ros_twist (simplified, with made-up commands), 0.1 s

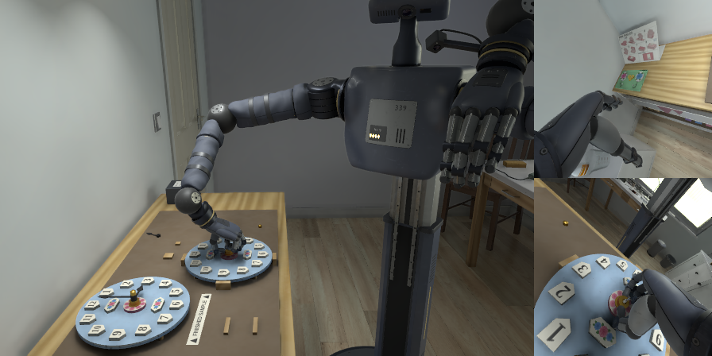R 362 -365 45, -5 -7 -100, -79 61 0, 9, tips 18 29 107, 18 63 108, 7 44 66, -10 41 58, -21 40 53. L 476 269 455, 0 0 -100, -100 0 0, 96, tips 15 12 123, 21 -106 124, 4 -106 125, -12 -107 122, -28 -104 102. Base. Camera 1042 403 607, -71 -64 -30, -66 75 -2

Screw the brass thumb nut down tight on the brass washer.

right_twist: {linear: {x: 0.006, y: -0.003, z: 0.000}, angular: {x: 0.03, y: 0.02, z: -1.91}}
right_gripper: {position: 0.000}
right_thumb: {thumb_x: 0.000, thumb_y: 0.000, thumb_z: 0.000}
right_index: {index_x: 0.000, index_y: 0.000, index_z: 0.000}
right_middle: {middle_x: 0.000, middle_y: 0.000, middle_z: -0.014}
right_ring: {ring_x: 0.000, ring_y: 0.000, ring_z: 0.000}
right_little: {little_x: -0.002, little_y: 0.004, little_z: -0.011}
left_twist: {linear: {x: 0.000, y: 0.000, z: 0.000}, angular: {x: 0.00, y: 0.00, z: 0.00}}
left_gripper: {position: 0.096}
left_thumb: {thumb_x: 0.000, thumb_y: 0.000, thumb_z: 0.000}
left_index: {index_x: 0.000, index_y: 0.000, index_z: 0.000}
left_middle: {middle_x: 0.000, middle_y: 0.000, middle_z: 0.000}
left_ring: {ring_x: 0.000, ring_y: 0.000, ring_z: 0.000}
left_little: {little_x: 0.000, little_y: 0.000, little_z: 0.000}
cmd_vel: {linear: {x: 0.000, y: 0.000}, angular: {z: 0.00}}
